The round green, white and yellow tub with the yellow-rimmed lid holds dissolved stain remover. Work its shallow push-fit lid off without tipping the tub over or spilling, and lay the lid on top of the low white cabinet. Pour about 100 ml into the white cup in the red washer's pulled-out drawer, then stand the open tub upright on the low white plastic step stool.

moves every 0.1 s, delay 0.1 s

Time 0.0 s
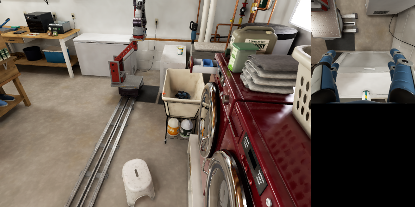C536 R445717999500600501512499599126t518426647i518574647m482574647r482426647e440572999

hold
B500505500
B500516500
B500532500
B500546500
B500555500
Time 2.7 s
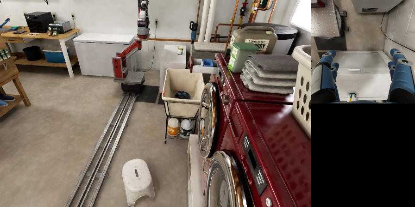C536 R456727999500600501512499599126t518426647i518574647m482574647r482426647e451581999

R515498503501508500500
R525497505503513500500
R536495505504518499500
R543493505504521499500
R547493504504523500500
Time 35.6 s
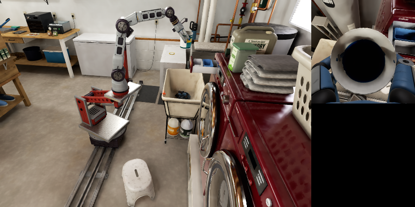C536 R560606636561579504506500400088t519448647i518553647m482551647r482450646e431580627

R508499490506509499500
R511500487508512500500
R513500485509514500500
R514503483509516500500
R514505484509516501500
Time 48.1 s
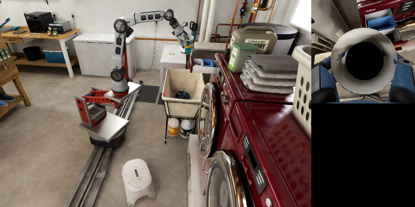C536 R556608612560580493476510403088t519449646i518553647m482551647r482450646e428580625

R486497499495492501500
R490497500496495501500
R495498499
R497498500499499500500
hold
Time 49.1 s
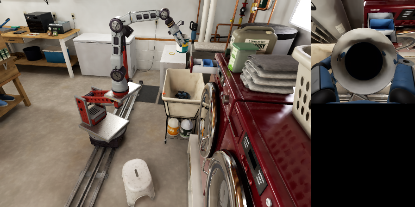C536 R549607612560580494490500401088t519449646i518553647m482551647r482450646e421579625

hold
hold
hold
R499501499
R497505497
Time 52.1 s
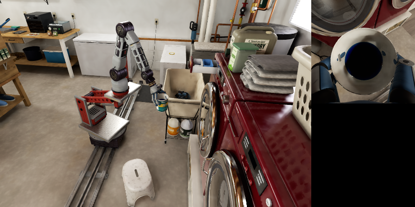C536 R509714551548580463439501421088t519449646i518553647m482551647r482450646e439585604

R478544479499508501500
R477545481499508501500
R477545481500507500500
R476545482500507500500
R477544482500507500500
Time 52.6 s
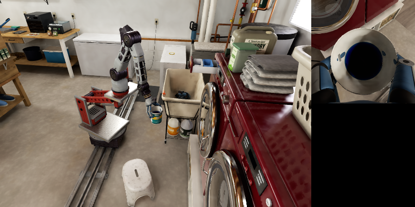C536 R498738539543580457429500429088t519449646i518553647m482551647r482450646e454597583

R476544483500507500500
R476545484500507500500
R475545485500508500500
R475545485500508500500
R474544486499507500500
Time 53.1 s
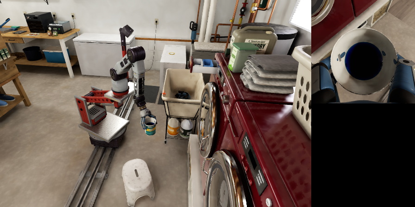C536 R485763530537580452421501439088t519449646i518553647m482551647r482450646e462619560

R474544487499507501500
R474544488500507501500
R474544488500507500500
R474544488500507500500
R474545488500507500500
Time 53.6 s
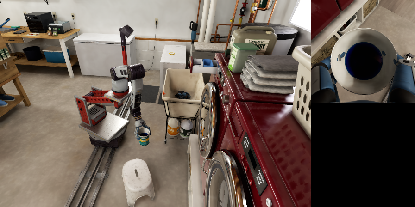C536 R471787522531580448414500450088t519449646i518553647m482551647r482450646e461644541

R475545487500507500500
R475544485500507500500
R477544483500507500500
R479544481500507500500
R483544481500506500500
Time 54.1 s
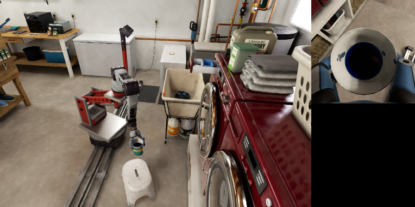C536 R458811514524580444408501461088t519449646i518553647m482551647r482450646e452670529

R486544483500505500500
R490544486500503501500
R493544490500502501500
R496544494
R498544498500501500500
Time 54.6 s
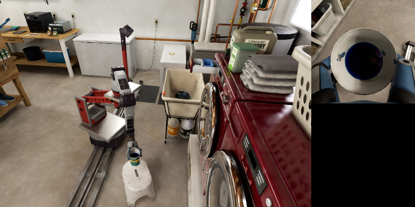C536 R451835505519580443405500468088t519449646i518553647m482551647r482450646e445693525

R499543500
R499543501
R500540501
R500536501
R500527501
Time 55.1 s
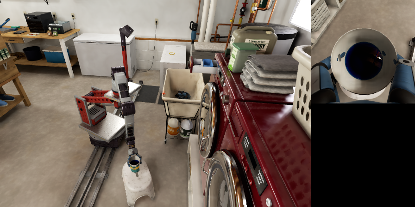C536 R451859505519580443405500469088t519449646i518553647m482551647r482450646e443716529

R500520501
R500513501
R500508501
R500505500
R500504500
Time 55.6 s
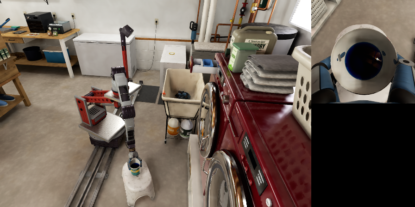C536 R451870505519580443405500469088t519449646i518553647m482551647r482450646e442726533

R500503500
hold
R500502501
hold
R499501501500500499500
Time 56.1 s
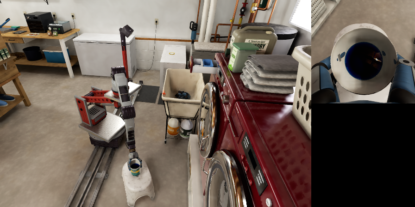C536 R451871504518580443405499469088t519449646i518553647m482551647r482450646e442728534

hold
hold
R500503501t500528497i500454492m500455491r500544491
Rt500510500i500484500m500484500r500516500
Rt500499500i500500501m500500501r500500501
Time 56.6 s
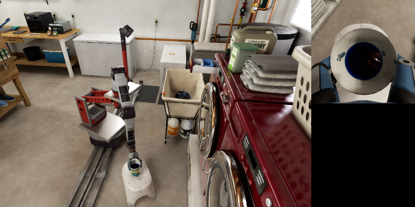C536 R451871504518580443405500469088t519449646i518553647m482551647r482450646e442728534

Ri500500501r500499500
Ri500500501m500500501
R499501500t500501500r500499500
Rt500498500i500502500m500502500r500498500
Rt500494500i500506499m500506499r500492500
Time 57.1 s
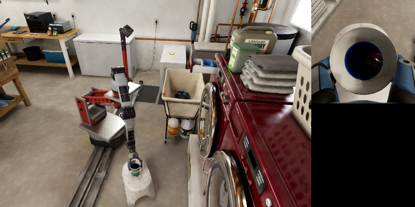C536 R451872505519580443405500469094t519446646i518556647m482554647r482448646e442728534

Rt499490500i500511499m500510499r500488500
Rt499487500i500513499m500511499r500488500
Rt499489501i500511500m500511500r500490500
Rt500494501i500505500m500506500
Ri500500501m500503500
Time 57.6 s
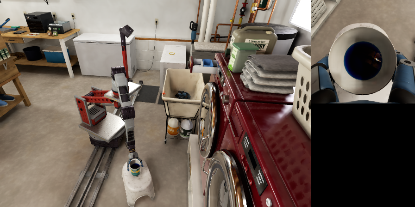C536 R451872505519580443405500469122t518432646i518570646m482566646r482434646e441728534

Rt500501500i500497500
Ri500498500
R500498501t500497500i500502500m500503500r500496500
R499494503t500495500i500505500m500505500r500495500
R497485508
